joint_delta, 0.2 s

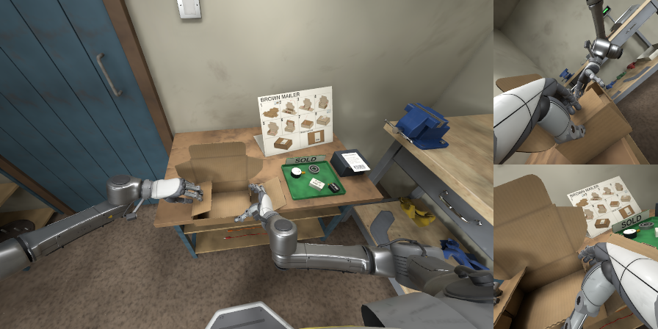R joints 17 40 -70 117 -35 -62 149, 518 -64 63, 47 67 -57, 83 -55 3, 104, tips 7 -23 126, 25 125 127, 6 126 127, -11 126 123. L joints 35 54 -62 88 -33 43 68, 545 118 89, 13 -55 -82, 8 83 -55, 31, tips 15 -28 134, 25 -76 136, 7 -75 135, -11 -44 71. Torso joints 672. Base. Head -9 46. Camera 133 -13 672, 69 -12 -72, -16 -99 0

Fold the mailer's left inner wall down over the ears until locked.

R501500500500507501501499t500499500i497496501m500499499r500500500 L480494509499487483460469t503472490i499516495m499514495r500500498 B500500500
